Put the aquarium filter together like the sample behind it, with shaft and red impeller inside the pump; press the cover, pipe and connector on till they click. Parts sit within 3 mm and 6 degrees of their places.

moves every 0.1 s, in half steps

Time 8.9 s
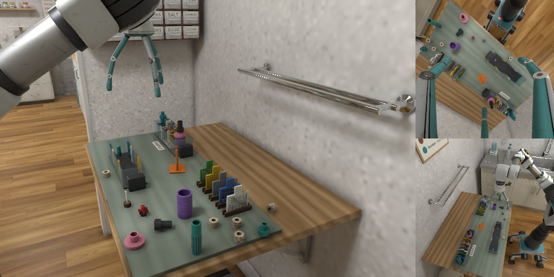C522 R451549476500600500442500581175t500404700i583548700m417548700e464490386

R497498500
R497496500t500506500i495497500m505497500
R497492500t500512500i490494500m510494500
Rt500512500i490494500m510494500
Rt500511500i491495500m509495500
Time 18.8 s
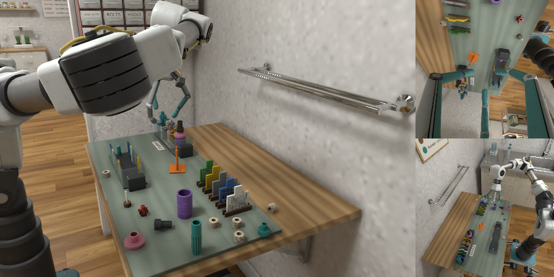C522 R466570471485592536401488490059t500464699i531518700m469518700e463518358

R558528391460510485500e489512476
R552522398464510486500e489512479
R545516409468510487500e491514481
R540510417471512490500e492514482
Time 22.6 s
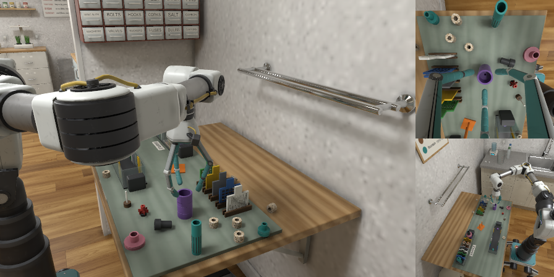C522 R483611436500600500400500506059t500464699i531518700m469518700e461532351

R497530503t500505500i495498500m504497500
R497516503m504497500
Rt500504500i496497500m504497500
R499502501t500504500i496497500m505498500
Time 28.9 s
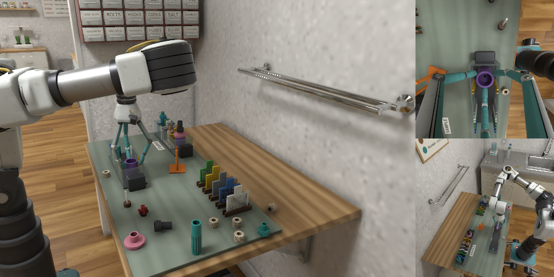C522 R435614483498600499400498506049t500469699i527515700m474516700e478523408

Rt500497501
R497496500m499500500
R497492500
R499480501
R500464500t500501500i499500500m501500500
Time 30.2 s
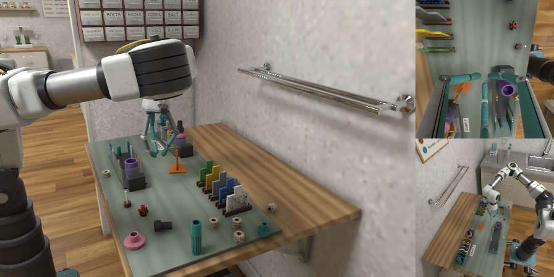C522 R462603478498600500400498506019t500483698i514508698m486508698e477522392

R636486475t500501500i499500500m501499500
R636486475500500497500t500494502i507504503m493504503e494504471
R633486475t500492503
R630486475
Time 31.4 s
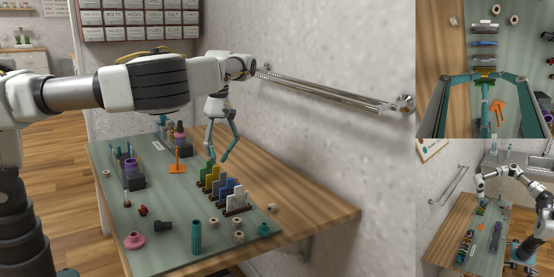C522 R506605470500600500400500506021t500483699i515508699m485508699e477526386

hold
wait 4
R497502500
R497508500
R497520500
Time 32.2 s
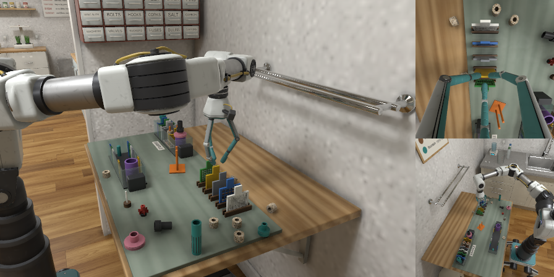C522 R506605470500600500400500506021t500483699i515508699m485508699e477526386

R497532500t500502500i498499500m502499500
R497538500t500504500i496498500m504498500
R497540500t500504500
R497530500t500504500i496498500m504498500
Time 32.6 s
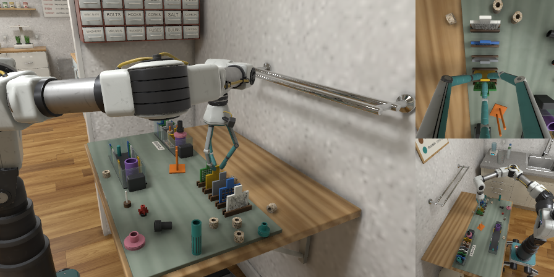C522 R506611470500600500400500506014t500486699i511507699m488507699e477529386

R497518500t500504500i496498500m504498500
Rt500504500i496498500
R497502500t500504500i496498500m499500500
Rt500505500i501501500
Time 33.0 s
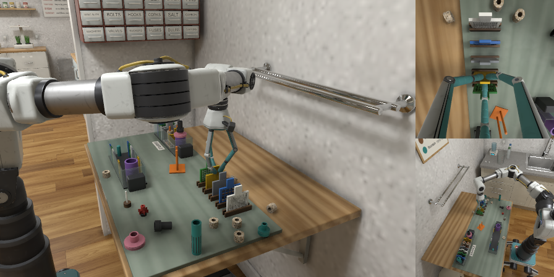C522 R506614470500600500400500506008t500491699i508504699m489506700e477530386

Rt500505500
Rt500505500m501500500
Rt500502499i496498499m504498499
Rt500505498i490494497m509495497
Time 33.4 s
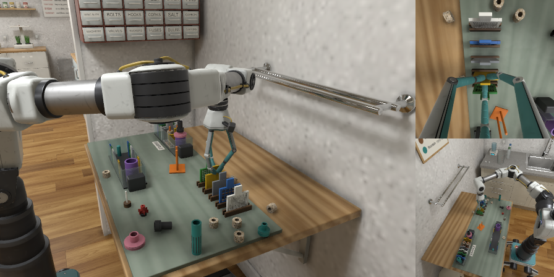C522 R506614470500600500400500506007t500495700i509505699m488507700e477530386

Rt500508496i487492495m513492495
R496496502
R496490502t500509496i489494495m513492495
R496476502t500508497i490494496
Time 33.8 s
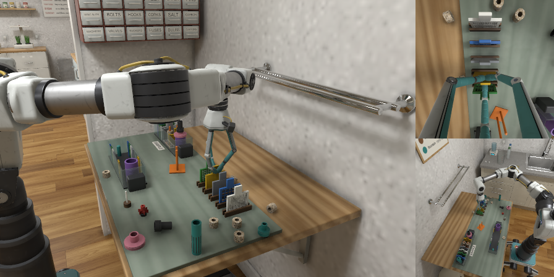C522 R506614470500600500400500506002t500496699i505503698m490506699e477530386

R497454500
R496426502
R492398503e493454499
R471382508
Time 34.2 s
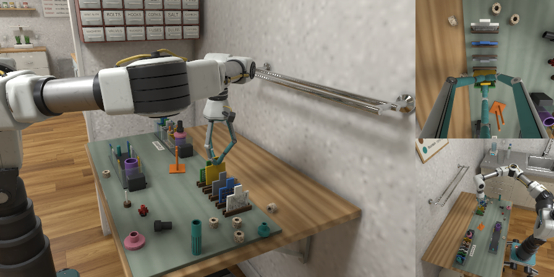C522 R506604470500600501400500506002t500496699i505503698m490506699e477526386

R444382517
R412402525
R384430532
R366458538
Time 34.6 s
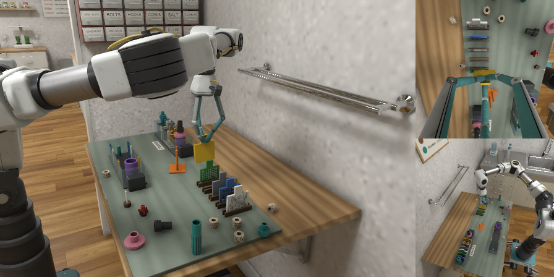C522 R495588473500600501400500506002t500496699i505503698m490506699e475518386

R358478541
R353486542
R353490542e501478541
R353492542e499474548
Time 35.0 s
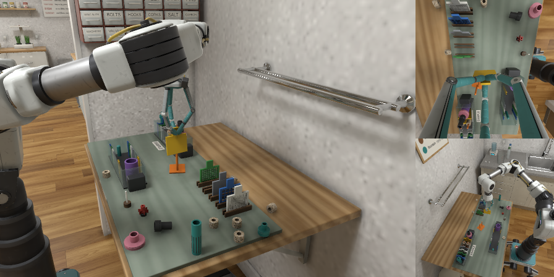C522 R472585480501600500400501506002t500496699i505503698m490506699e475514391

R352490541e498472555
R353492540e496470564
R356492540e495474571
R367502536m512491495e495478571
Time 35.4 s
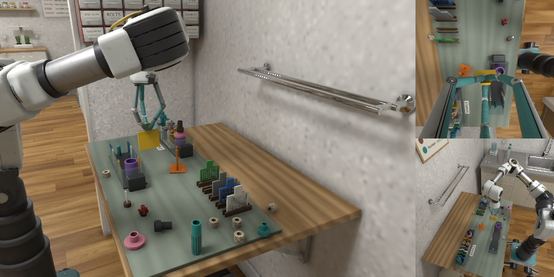C522 R448584487501600500400501506002t500496699i505503698m490506699e474508402

R384516532
R413532524
R443546516
R472546507
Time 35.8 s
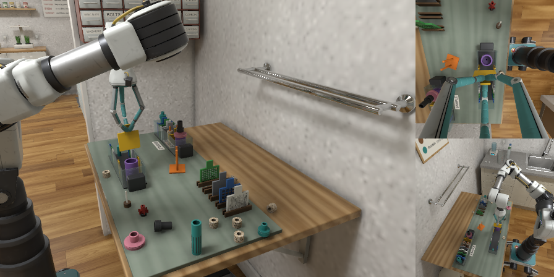C522 R433587491501600500400501506002t500495699i505503698m490506699e474507413

R487534502
R494520500
hold
hold
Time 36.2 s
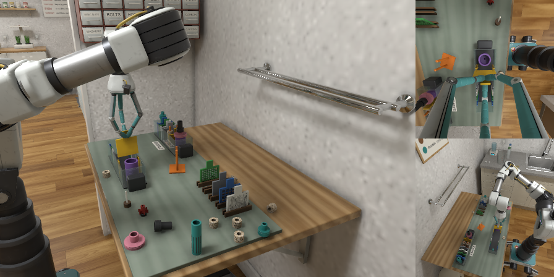C522 R431593491500600500400500506002t500495699i505503698m490506699e474509415

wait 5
R499500501500502500500
R500502500501502501500
R501506499503504503500
R500510497506504505500
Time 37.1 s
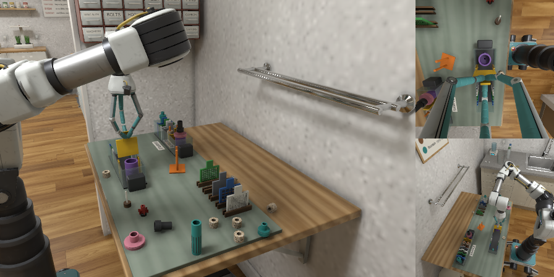C522 R431593491499600501400499507002t500495699i505503698m490506699e475510414

R500516497
R501522499504502504500
R500528500
R499534501
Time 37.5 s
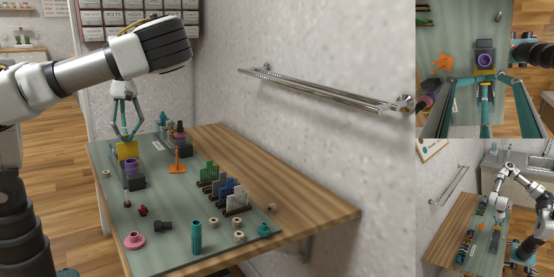C522 R432597491497600504400496508002t500495699i505503698m490506699e476513411

R497544500
R497554500
R497558500
R497556500
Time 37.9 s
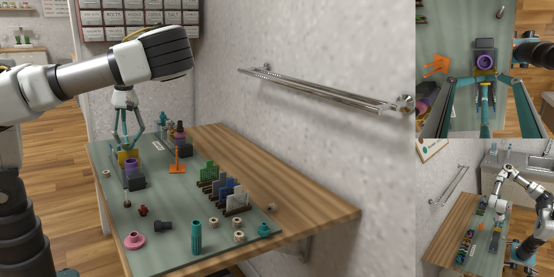C522 R432605491496600504400496508002t500495699i505503698m490506699e477517412

R496548502
R496536502e504516501
R497524500
R497512500
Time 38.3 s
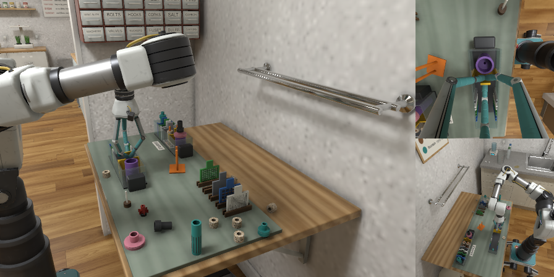C522 R432612491496600504400496508002t500495699i505503698m490506699e478521414

hold
hold
R499500501
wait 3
R497496500t500506498i492496497m509493496
R497494500t500502499i497499499m503497499
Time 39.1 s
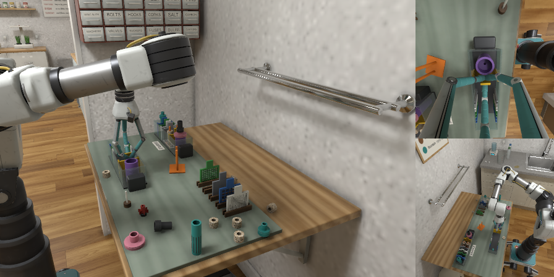C522 R432613491496600504400496508002t500495699i505503698m490506699e478521414

Rt500499500i501500500m499500500
Rt500499500i501501500m499501500
Rt500498500i502501500m499501500
Rt500498500i502501500m499501500
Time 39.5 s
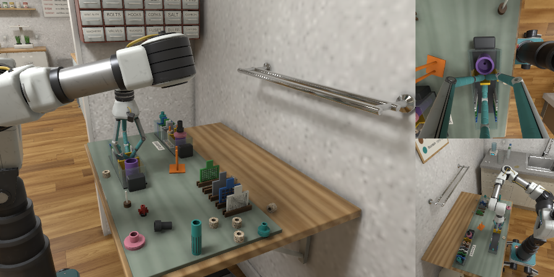C522 R432612491496600504400496508007t500493699i507504699m487507700e478521414

Rt500492500i505503500m496502500
Rt500492500i506504500
Ri505503501
Rm501500500
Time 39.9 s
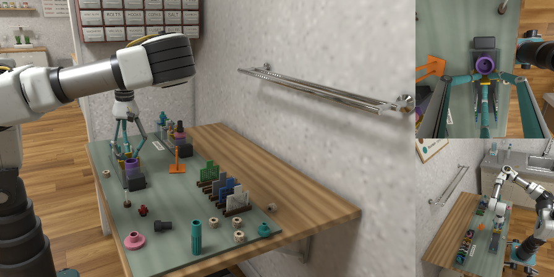C522 R432612491496600504400496508020t500485699i513508699m484509700e478521414

R499496501t500499501m502499500
R499490501
R499476501t500499500
R500458500t500499500i501501500m499500500
R514446494
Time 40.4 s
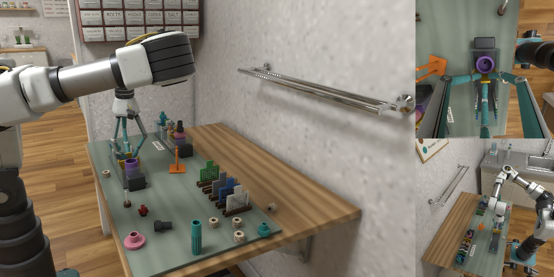C522 R432609491496600504400496508020t500484700i514508700m486508700e477519413

R533440487t500499500
R563452476499500499500
R589472465
R608490458
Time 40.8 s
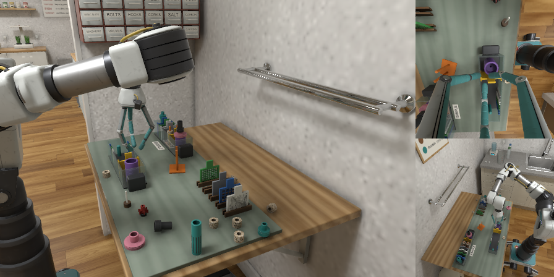C522 R440602488497600504400497508022t500483700i515509700m485509700e477517404

R621500453497500497500
R624504450e495520417
R626504450497498497500e492518425
R626504450497498497500e491516432
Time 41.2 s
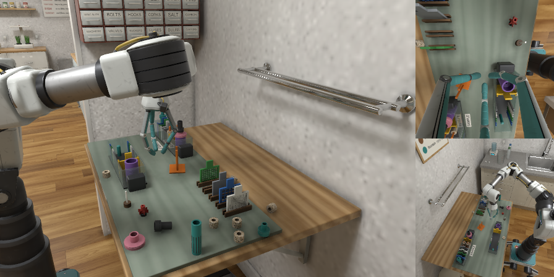C522 R461602480497600503400497508022t500483700i515509700m485509700e476520391

R626504450e490514440
R626506450497498497500e492518449
R628504449e492516458
R626504450498498496500
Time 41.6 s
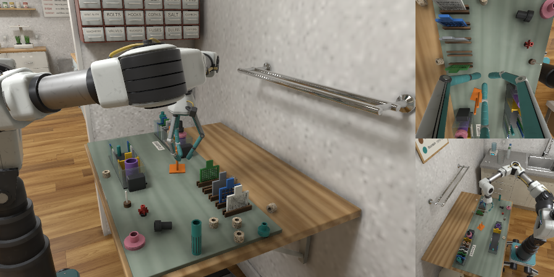C522 R482603471498600501400498507022t500483700i515509700m485509700e475523382

R625504452
R615504453498500496500
R603504458
R582502466497500497500
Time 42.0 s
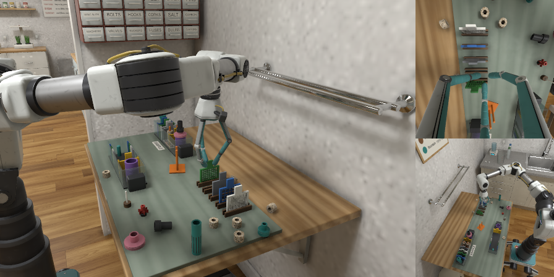C522 R502604464499600501400499506022t500483700i515509700m485509700e474525379

R563500476
R540498485
R522498493
R508498497
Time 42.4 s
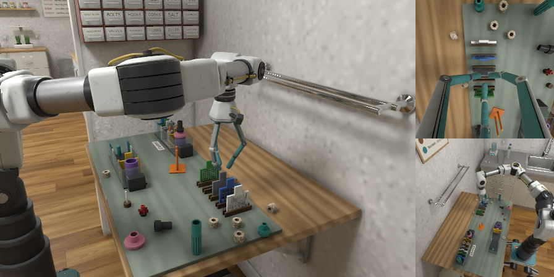C522 R511605460499600500400499506022t500483700i515509700m485509700e475526379

hold
hold
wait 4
R497500500
R497506500
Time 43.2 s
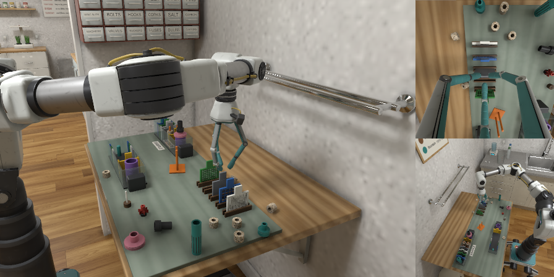C522 R511605460500600500400500506022t500483700i515509700m485509700e475526379

R497520500
R497532500t500503500i497498500m503498500
R497540500t500505500i495497500m505497500
R497540500t500505500m505497500
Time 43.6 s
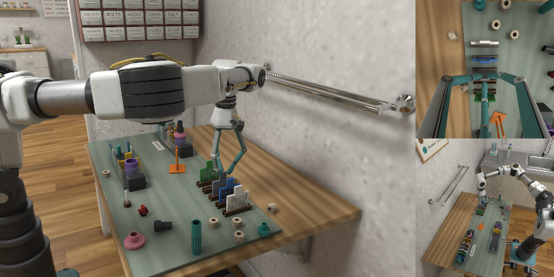C522 R511610460500600500400500506014t500486700i511507700m488506700e475528379

R497530500t500505500i495497500m505497500
R497518503t500505500i495497500m505497500
Rt500505500m501500500
Rt500505500i500501500m501500499
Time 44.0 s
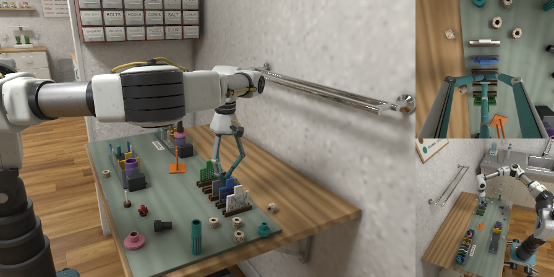C522 R511614460500600500400500506006t500492700i507503700m489506701e475530379

R497500500t500506500
Rt500502499i497499499m504497498
Rt500505498i491495497m510494497
Rt500508496i486492495m515491494
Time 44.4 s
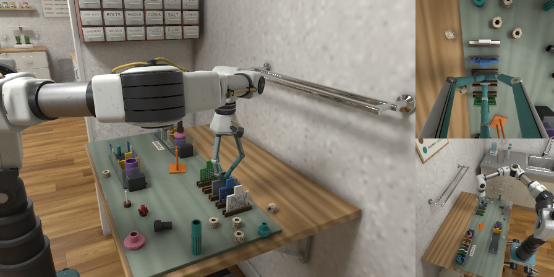C522 R511614460500600500400500506004t500494700i506503699m489506700e475530379

Rt500509496m515491494
Rt500509496i489495495
R497494500
R497490500t500508497
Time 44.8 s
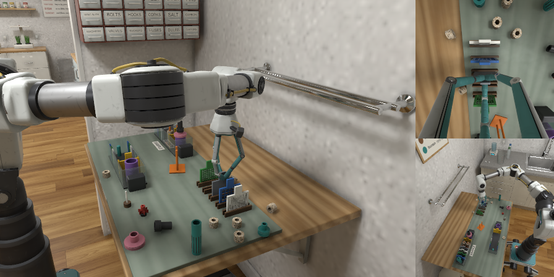C522 R511614460500600500400500506002t500494699i505502699m490506700e475530379

R497476500i489494495
R497458503
R492432506
R479406511e494460503
